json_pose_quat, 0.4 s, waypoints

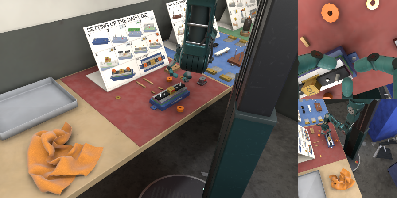R 140 -296 60, 2 3 -100, -100 -3 -2, 31, tips 0 -27 136, 18 10 133, -20 12 133. Base. Camera 24 685 656, 22 -78 -59, -96 -29 3
{"arm": {"position": [0.140, -0.296, 0.060], "rotation": [0.019, -0.716, 0.698, 0.003], "gripper": 0.031, "thumb": [0.000, -0.027, 0.136], "index": [0.018, 0.010, 0.133], "middle": [-0.020, 0.012, 0.133]}, "base": [0.000, 0.000, 0.000]}

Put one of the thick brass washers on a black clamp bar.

{"arm": {"position": [0.154, -0.390, 0.042], "rotation": [0.003, -0.740, 0.673, 0.002], "gripper": 0.029, "thumb": [0.000, -0.025, 0.136], "index": [0.020, 0.012, 0.137], "middle": [-0.020, 0.012, 0.136]}}
